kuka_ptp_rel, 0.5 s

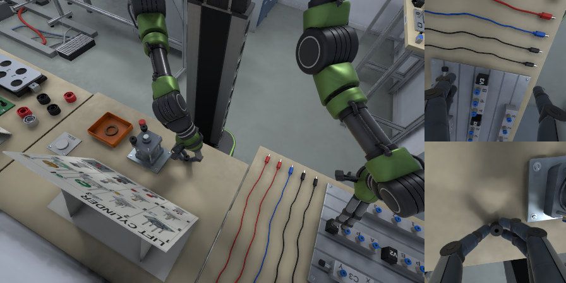R joints -38 13 62 33 -52 119, 433 107 24, -1 -6 -100, -11 -99 6, 15, tips 0 -17 146, 12 15 147, -12 16 147. L joints 41 32 51 -27 -114 -45, 442 594 141, 0 0 -100, -100 0 0, 126, tips 0 75 145, 12 -74 147, -12 -74 147. Torso joints 845. Base. Camera 807 267 726, -56 -12 -82, -35 93 10

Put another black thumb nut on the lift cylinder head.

R: PTP_REL {A1 1.73, A2 -1.55, A3 7.75, A4 -0.24, A5 -8.33, A6 -2.11}
R: GRIP(0.0)
R: SET_thumb({thumb_x 0.0, thumb_y 8.6, thumb_z -3.6})
R: SET_index({index_x 0.0, index_y -4.8, index_z -3.0})
R: SET_middle({middle_x 0.0, middle_y -4.9, middle_z -2.2})
